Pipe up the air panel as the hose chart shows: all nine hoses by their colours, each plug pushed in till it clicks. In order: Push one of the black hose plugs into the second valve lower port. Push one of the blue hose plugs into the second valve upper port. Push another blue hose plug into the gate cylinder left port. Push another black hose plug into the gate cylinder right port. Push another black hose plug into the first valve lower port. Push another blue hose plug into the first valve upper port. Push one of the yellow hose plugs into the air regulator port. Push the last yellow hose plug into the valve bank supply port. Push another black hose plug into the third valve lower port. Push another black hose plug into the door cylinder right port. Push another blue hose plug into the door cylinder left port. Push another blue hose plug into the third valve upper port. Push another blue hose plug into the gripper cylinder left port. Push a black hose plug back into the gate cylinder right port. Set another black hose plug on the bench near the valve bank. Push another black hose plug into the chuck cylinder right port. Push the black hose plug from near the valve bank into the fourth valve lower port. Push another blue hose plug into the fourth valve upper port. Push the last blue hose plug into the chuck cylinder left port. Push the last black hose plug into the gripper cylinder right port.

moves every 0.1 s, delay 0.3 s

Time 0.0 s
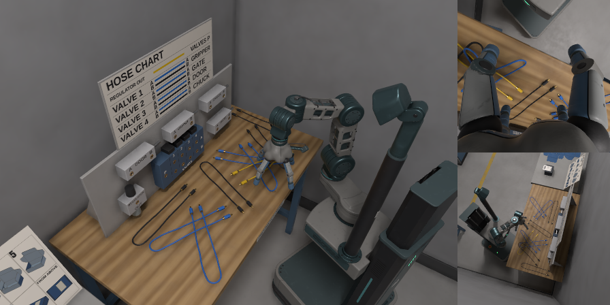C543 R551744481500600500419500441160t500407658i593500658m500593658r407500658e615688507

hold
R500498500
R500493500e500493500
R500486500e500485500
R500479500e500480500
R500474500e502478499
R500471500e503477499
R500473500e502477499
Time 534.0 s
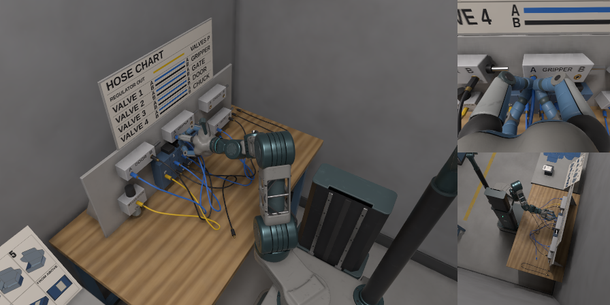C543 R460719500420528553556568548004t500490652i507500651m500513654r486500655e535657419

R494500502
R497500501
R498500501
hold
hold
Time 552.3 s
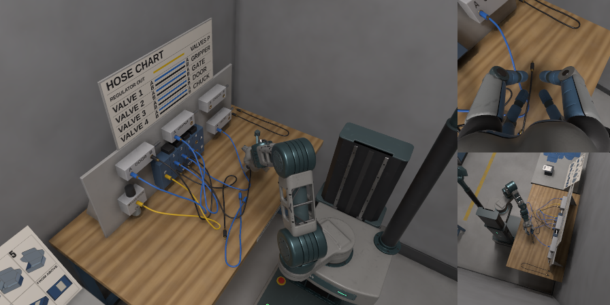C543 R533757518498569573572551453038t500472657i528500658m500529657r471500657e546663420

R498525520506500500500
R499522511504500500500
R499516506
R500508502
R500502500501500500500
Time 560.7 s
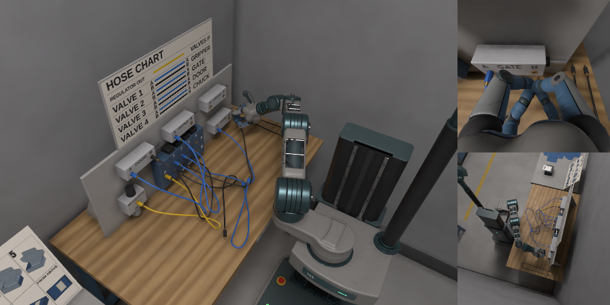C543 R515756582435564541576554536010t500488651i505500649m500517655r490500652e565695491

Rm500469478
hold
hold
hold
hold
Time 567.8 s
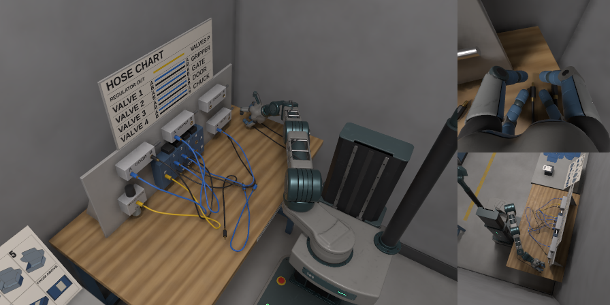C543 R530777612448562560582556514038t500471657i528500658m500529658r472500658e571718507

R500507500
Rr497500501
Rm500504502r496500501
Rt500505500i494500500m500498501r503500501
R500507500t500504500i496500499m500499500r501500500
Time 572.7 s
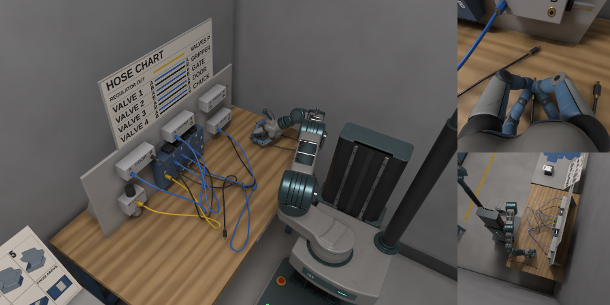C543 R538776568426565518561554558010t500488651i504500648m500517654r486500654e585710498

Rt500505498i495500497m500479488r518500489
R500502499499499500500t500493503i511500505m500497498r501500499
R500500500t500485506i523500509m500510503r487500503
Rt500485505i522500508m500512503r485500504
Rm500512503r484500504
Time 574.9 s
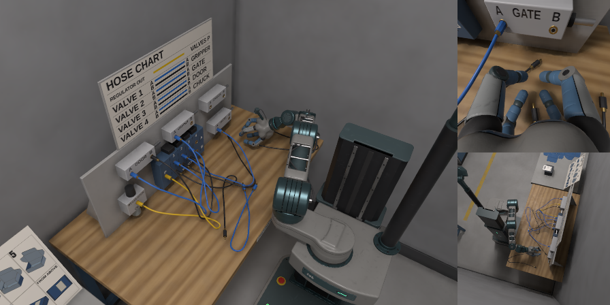C543 R523771570428561534569556545039t500471657i528500657m500529657r470500658e570704488

R489502503501508501500
hold
hold
hold
hold
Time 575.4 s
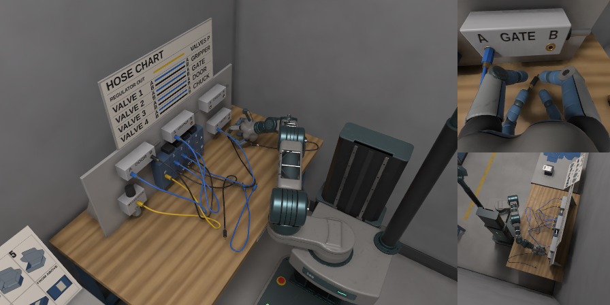C543 R513772573436559550576557530038t500471657i528500657m500529658r471500658e561702481

hold
R495502501500503500500
R489506503500505501500
R486510503501506501500
R489512503501506500500
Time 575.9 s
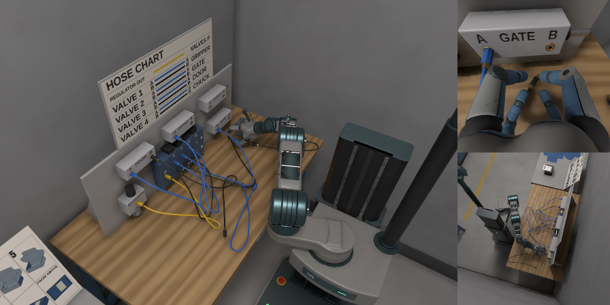C543 R513772573437559551577557529038t500471657i528500657m500529658r471500658e560702480

R494512501501504500500
R500510501501503500500
R509507502500506500500
R516502502499510500500
R522501502499514499500
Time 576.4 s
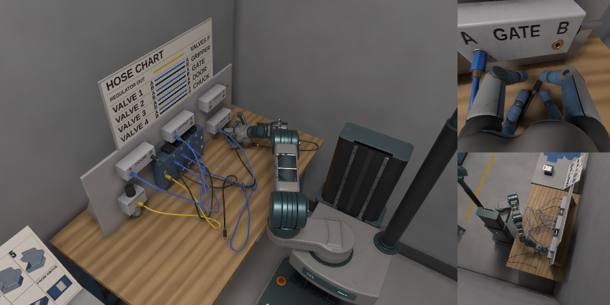C543 R509778575441557557578558522038t500471657i528500657m500528657r472500657e556705479

R524501503499516499500
R522501504498517499500
R522501505498518498500
R521501504498518498500
R519500503498518498500m500502500
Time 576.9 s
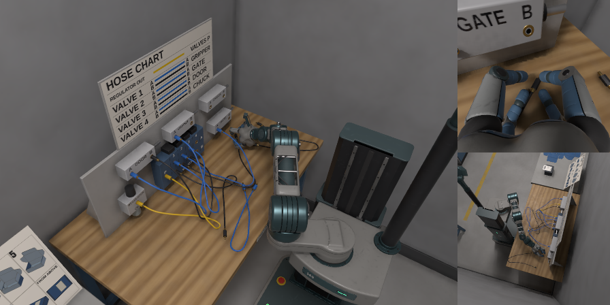C543 R520779577457559568582558502037t500471657i528500657m500527657r472500657e554701474

R513496503499514499500m500503501r498500501
R504491502500510499500
R499485504500510499500m500501500r499500500
R495482505500511500500
R494483507500512500500m500499500
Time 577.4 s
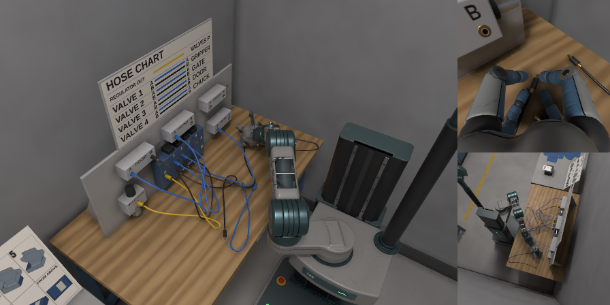C543 R528776579479561576580556477039t500471657i528500657m500529658r471500658e549697470

R496486508500512499500
R498492506500508499500
hold
hold
hold
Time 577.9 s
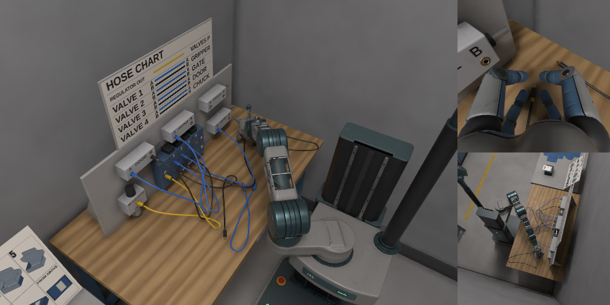C543 R527770582493562578574556463038t500471657i528500657m500529658r471500658e541695468

hold
R499506500500504500500
R499513500500509500500
R499518500500510500500
R500518500500508500500
R501514500500505500500r501500500
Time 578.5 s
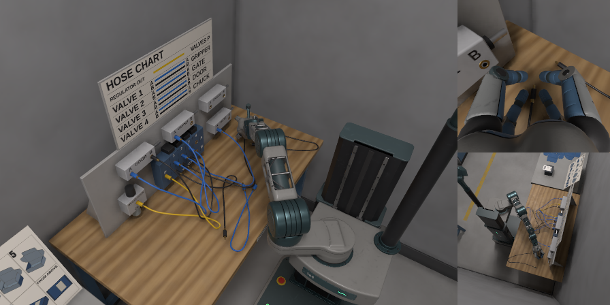C543 R527772582498562579572556458038t500471657i528500657m500529658r471500658e538697469

R500511499
R499508499
R499508499
R499509499
R499509499m500502500
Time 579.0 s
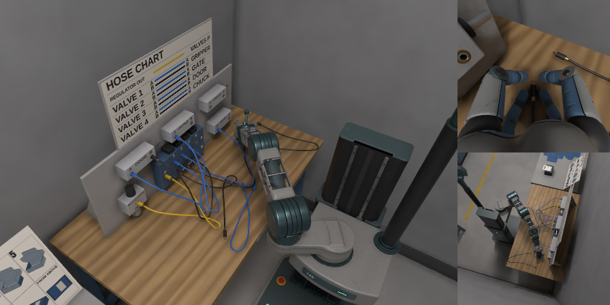C543 R527778582504562579568556453037t500471657i528500657m500528658r472500657e535702470

R499508499501500501500r499500500
Rt500505500i495500500m500496500r506500500
R499509499t500511500i489500500r510500500
Rt500511500i489500500m500491500r511500500
R498509500t500502499i496500498m500495498r504500498
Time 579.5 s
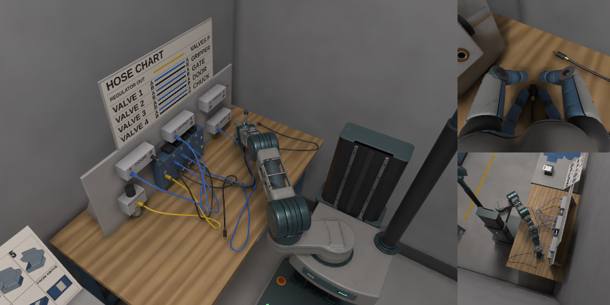C543 R527779582505562578569554452036t500472657i528500657m500526657r473500657e535702471

R497509499t500509495i485500492m500482492r516500492
Rt500518490i473500484m500471483r529500482
Rt500523487i468500478m500466477r537500476
Rt500516491i476500484r534500477
Ri478500484
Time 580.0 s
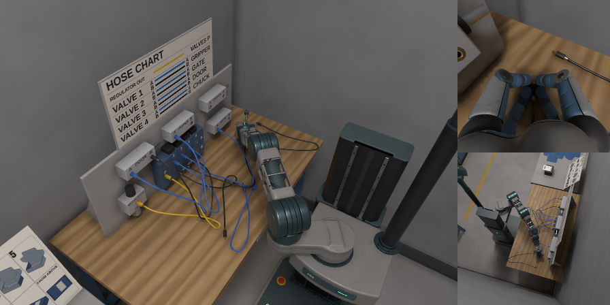C543 R528779582505562578569554452010t500485654i512500653m500515655r483500656e535702471

R497505499m500468477r534500476
R497500499
R498491499t500514491i479500485m500469478r533500477
R499481499i480500485r532500478
R501477500m500469478
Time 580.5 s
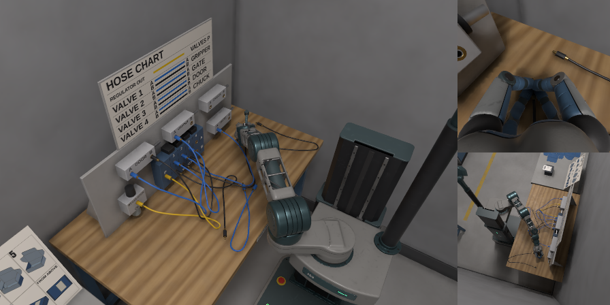C543 R528779582505562578569555452005t500490653i506500651m500514655r484500656e535702471

R500480500t500513492i480500486m500470479e501493494
R499489500i481500486r531500479
R500495500
hold
hold
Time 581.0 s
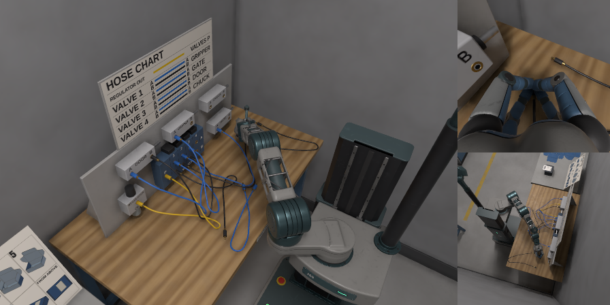C543 R527771582504562579568556453006t500489653i506500651m500514656r485500656e536698468

hold
hold
hold
hold
hold
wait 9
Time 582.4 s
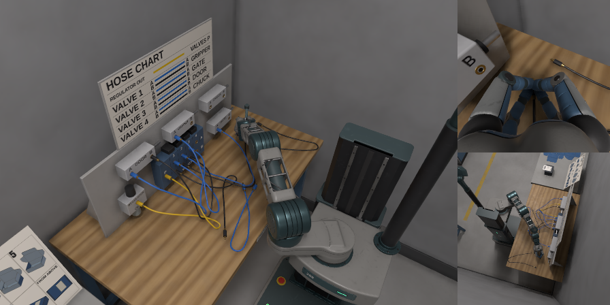C543 R527770582504561579568556453006t500490653i506500651m500514656r485500656e536698468

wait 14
R507500497497502500500
R514501494494505501500
R523501492491509501500
R527503490488511502500
R523507492487509502500
R515511495487506502500
R507513498489504502500
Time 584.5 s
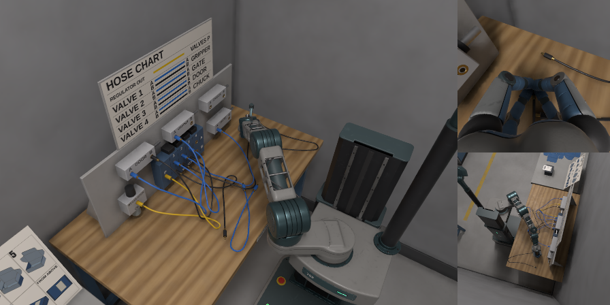C543 R537772578512573567560549436006t500490653i507500651m500514656r485500656e538695469

R504513500490503502500t500512492i482500487m500471480r530500480
R502509500493502501500t500506496i490500493m500480487r521500487
R501505500t500493502i508500502m500499497r503500497
Rt500484504i520500506m500512501r489500501
Rt500484504i520500506m500514502r486500502
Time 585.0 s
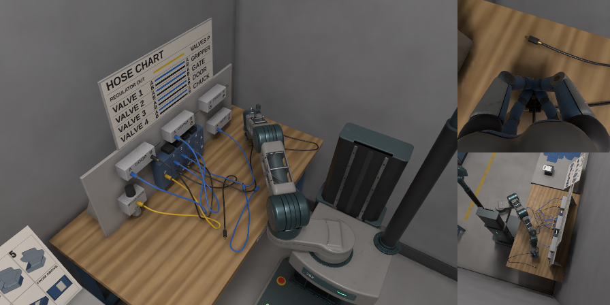C543 R541778577514583554554539426006t500489653i507500651m500514656r484500656e540696476

R500498500m500514503r486500503
R500495500i507500502m500507501r494500501
R499488497501499500500m500502500
R499483495503498500500
R499482492505497499500
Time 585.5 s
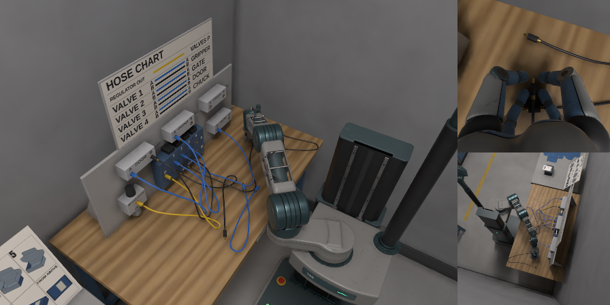C543 R540777576514583554554539426038t500472657i527500657m500529657r471500657e539696476

R499485491506496499500
R498491493504497499500
hold
hold
hold
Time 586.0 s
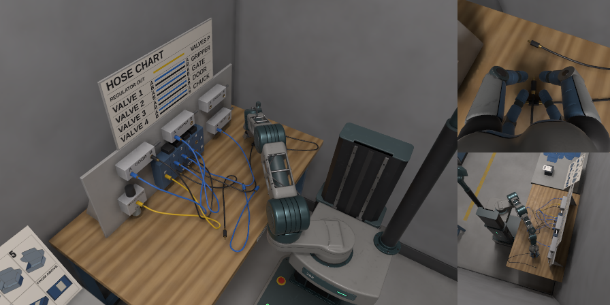C543 R539769573512579561559544432038t500472657i528500658m500529657r472500657e540691468

hold
R500508500501501500500
R500516501501502500500
R500520500501502500500
R500519500501502499500
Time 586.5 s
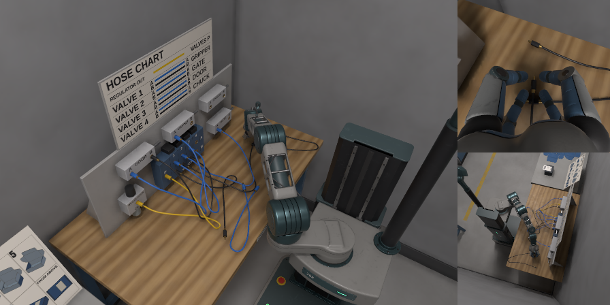C543 R540772573513578561558544431038t500472657i528500658m500529657r472500657e540691468

R500515499
R500510500
R500507500
R500507500m500500501
R500507500
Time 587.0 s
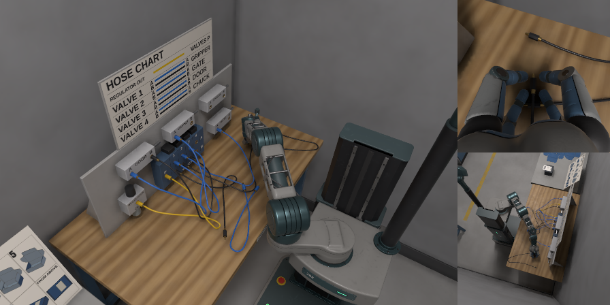C543 R540779573515578561557544431037t500472657i528500658m500528657r472500657e538696470

R500507500r497500502
Rm500504502r496500502
Rt500505500i494500500m500498502r501500502
R501507500t500503500i496500499m500500501r500500501
R501508500t500508497i486500494m500489496r510500496
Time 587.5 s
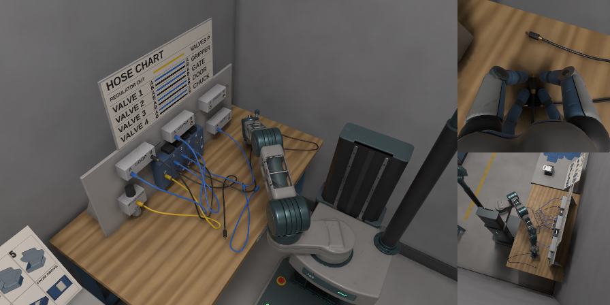C543 R539780573514577562557545431034t500472657i528500658m500525656r475500656e538696470

Rt500515492i475500487m500479489r521500489
R500506500t500517492i474500486m500477487r523500488
Rt500515492i477500486m500477486r523500486
R499503499t500513493i477500484m500475483r527500483
Rt500513493m500475483
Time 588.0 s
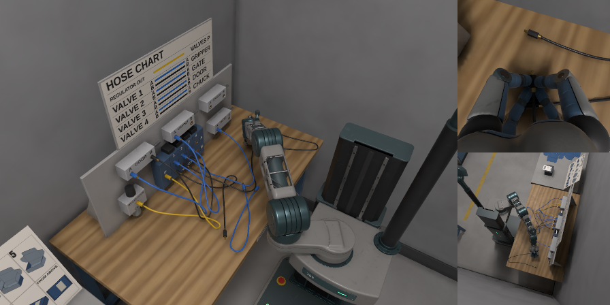C543 R540781574515578561557544430009t500486652i512500652m500514652r484500653e538697471

hold
R500500499i477500484m500475483r527500482
R500496499t500513493
R500489499502500500500
R500482500505500499500m500474483
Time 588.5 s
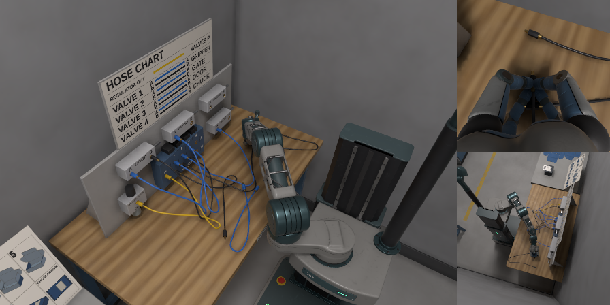C543 R540781573514578561557544430007t500487652i511500652m500513652r485500653e538697471

R500480499509500498500
R500480499511500497500
R499483499511500498500
R500488499508500498500
hold
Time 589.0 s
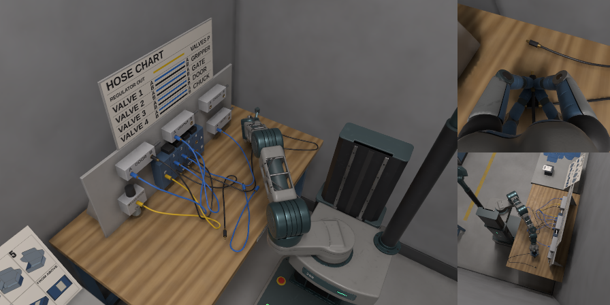C543 R539771573516568571558551437007t500487652i511500652m500513653r485500653e538694465

R500498500
hold
hold
R500498500501498500500
R500496500501494500500
R499494499500489500500
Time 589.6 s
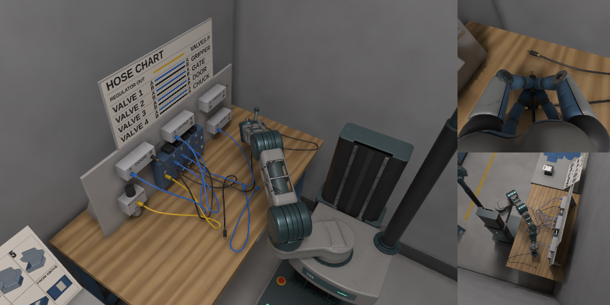C543 R539769573517565574559554440007t500487652i511500652m500513653r485500653e537693463

R498492499500485500500
R498491499501483501500
R498489499501482501500
R498489499500482500500
R497489499500482500500
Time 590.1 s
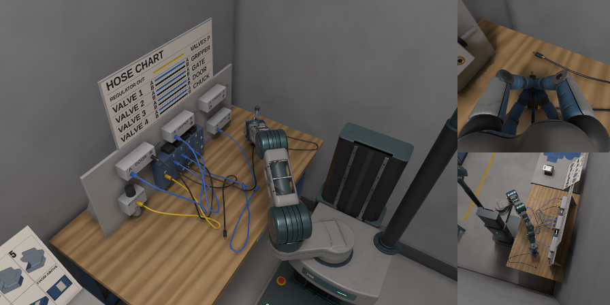C543 R538766573501563577570554454007t500487652i510500652m500513653r485500653e544689460

R496490501501481501500
R494493502501481501500
R491495503500481501500
R489496504500481501500
R488496505500481501500
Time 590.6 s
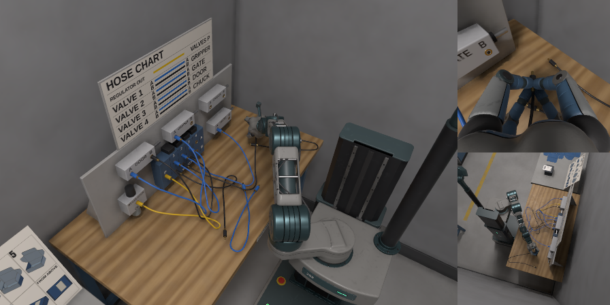C543 R535760573476562574581555480007t500487652i510500652m500513653r485500653e554686461

R488497506500481501500
R487497506501481501500
R487498505501481501500
R487497505500482501500
R487498507500483501500e511518528
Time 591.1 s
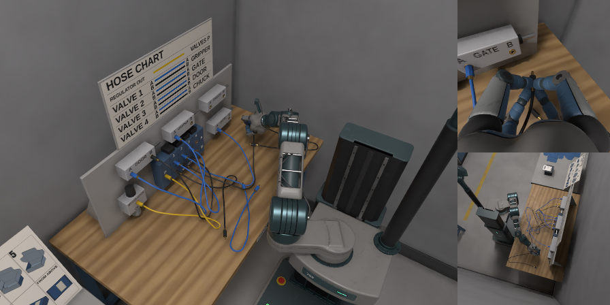C543 R528758575452562562583555509006t500487652i510500652m500513653r484500653e561690471

R485501508500486501500
R484504509500491501500
R485504508
R489503507
R494501504501499500500
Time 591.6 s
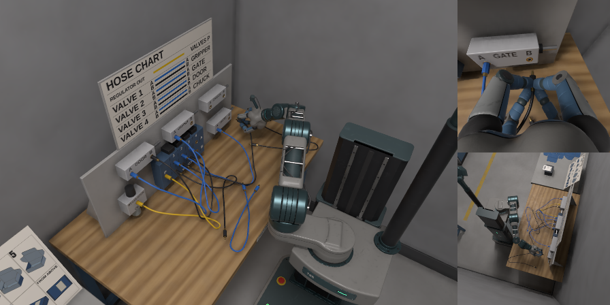C543 R520758579437561548577556530006t500487652i510500651m500513653r484500654e565697484

hold
R500500500
hold
hold
hold
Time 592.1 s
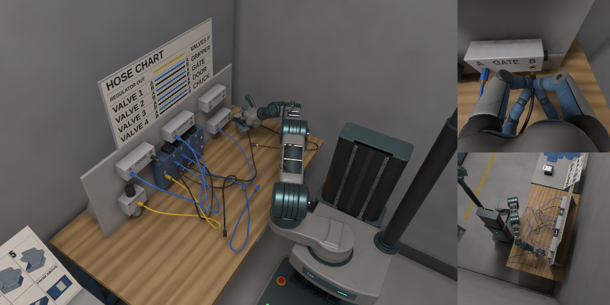C543 R517759581436561547577556532006t500487652i510500651m500513653r484500654e564699486

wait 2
R498499502500499500500
R496498504500498501500
R496499505
R496500504
R497501502
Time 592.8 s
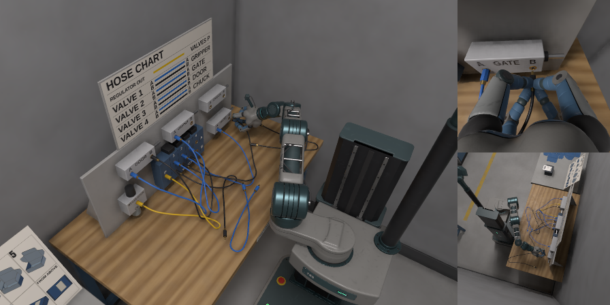C543 R516759582435560546576556533006t500487652i510500651m500513653r484500654e564699487

R497501501
R498500501
R498499501
R498500501
hold
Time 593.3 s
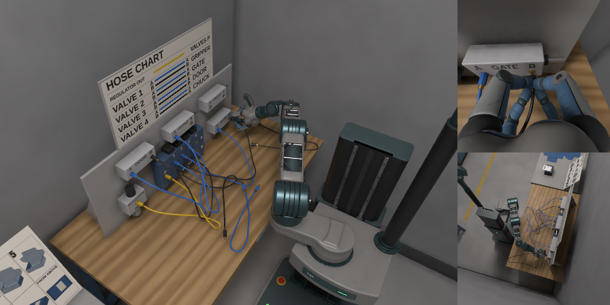C543 R514759583435560546576557533006t500487652i510500651m500513653r484500654e563700489

hold
R497499502
R495499503
R492500504
R491500505
R491499505
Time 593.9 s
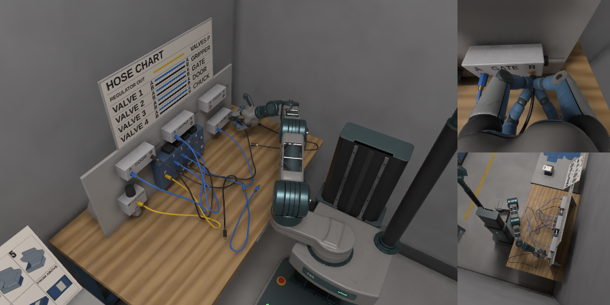C543 R514759583435560546576557533006t500487652i510500651m500513653r484500654e563700489

R491499504
hold
R495500502
R496500501
R498500500
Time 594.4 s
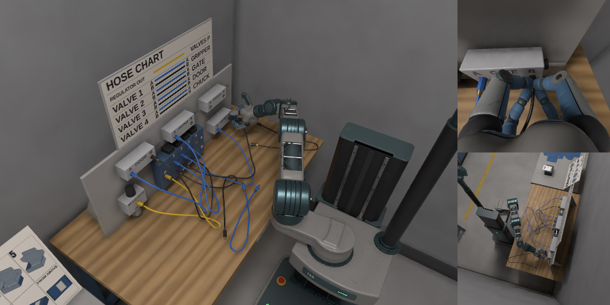C543 R512759584435561546576557532006t500487652i510500651m500513653r484500654e562700490

hold
R498499500
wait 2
R499500500t500511494i480500487m500477485r525500484
R499500499t500501500i494500497m500491495r511500494
Rt500489504i512500504m500509503r494500502
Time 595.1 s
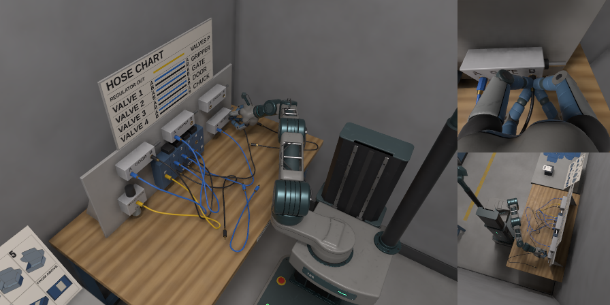C543 R512759584435560546576557533006t500487652i510500652m500513653r484500654e562700490

Rt500485505i518500505m500515504r488500503
R499499500t500484505i520500506m500517505r486500504
R501497500t500492502i512500503m500512503r490500503
R503494499500499499500i504500501m500504501r496500501
R506492497500498499500
R516489495499497499500i499500500r501500500
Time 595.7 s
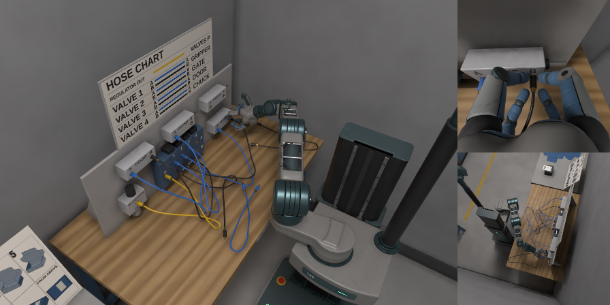C543 R513759584435560546576557533037t500473657i529500657m500529658r472500657e563700490

R527486491499496499500
R537489487500494500500t500501500
R543496482500493500500e529500499
R545506478499491500500
R542514475499488500500
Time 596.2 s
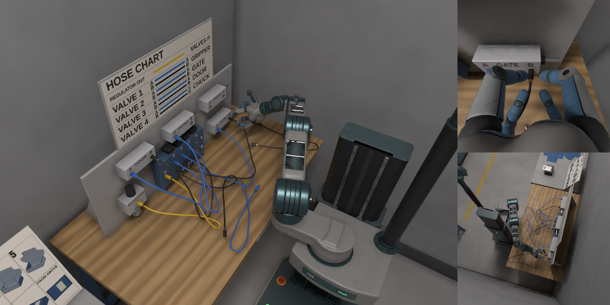C543 R525753579432561541574555539039t500471657i529500657m500529658r472500658e569696489

R532522477499487501500
R520528480500488501500
R504529484500490500500
R495525490499492500500
R494516495499495500500
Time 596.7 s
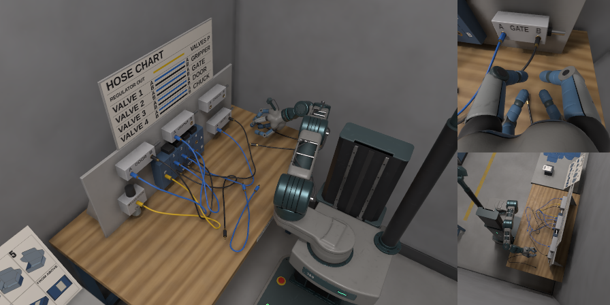C543 R541761568426561528565556551039t500472657i529500657m500529658r472500658e584701491

R498507499
hold
hold
hold
R498507500500496500500
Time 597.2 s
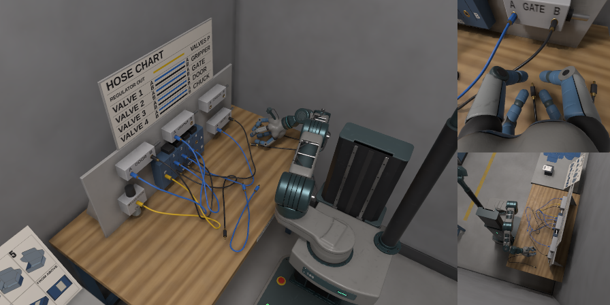C543 R539769565424561522561556556039t500472657i529500657m500529658r472500658e585705493

R496515500500493500500
R497520502500493500500
R496520500500493500500
R498516500
R500511500e502503504
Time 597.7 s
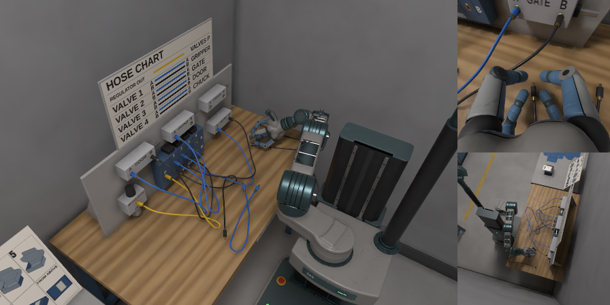C543 R538774565423561516557556560039t500472657i529500657m500529658r472500658e586709498

R500507500
R500507499
R500507500
R499506500r496500501
Rm500505502
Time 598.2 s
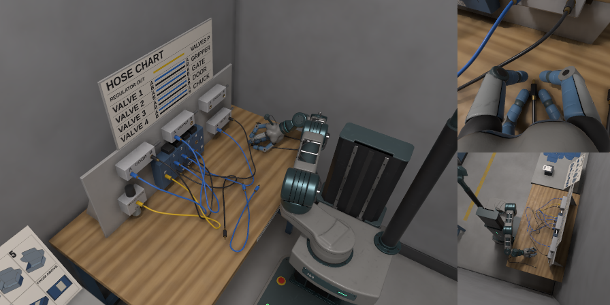C543 R538779565422561513554556563034t500472657i529500657m500525656r475500656e588712501

Rt500506500i494500500m500498502r502500502
Rt500503500i497500499m500500501r500500501
R499506500t500509496i486500494m500490496r510500496
Rt500515492i476500488m500480489r520500489
R499505500t500521488i468500480m500470481r530500481
R499504499500500500500t500516491m500470481r530500481
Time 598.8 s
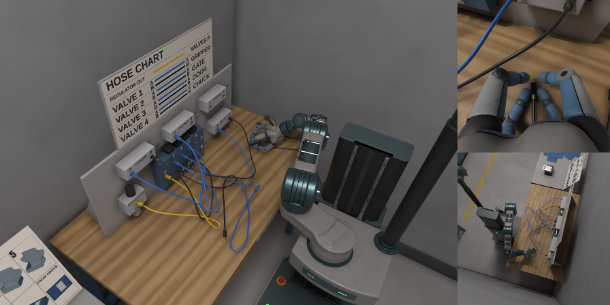C543 R538780565422562513555556563022t500479655i520500655m500520655r480500655e588713501

Rt500509495i485500490
Ri487500491
hold
R499500500t500509495
R499495500
R499486500r529500481
R500478499
